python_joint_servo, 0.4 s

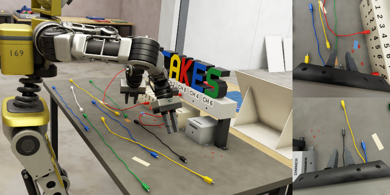R joints 97 45 -121 103 -113 84 -43, 459 -319 84, 14 -48 -87, -96 -27 0, 21. L joints 86 -3 -107 82 -101 101 -19, 414 17 85, 13 49 -86, 97 -26 0, 28. Torso joints 443. Base. Camera -96 -1274 557, 39 87 -31, 92 -39 8
right.servo_j([1.691, 0.793, -2.109, 1.791, -1.977, 1.474, -0.756])
right.gripper.move(0.021)
left.servo_j([1.508, -0.049, -1.874, 1.432, -1.767, 1.764, -0.326])
left.gripper.move(0.028)
torso.move(0.443)
base.move(0.000, 0.000, 0.000)

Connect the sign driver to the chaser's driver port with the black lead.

right.servo_j([1.630, 0.874, -2.134, 1.639, -1.978, 1.409, -0.768])
left.servo_j([1.399, -0.284, -1.884, 1.051, -1.752, 1.760, -0.316])
torso.move(0.444)
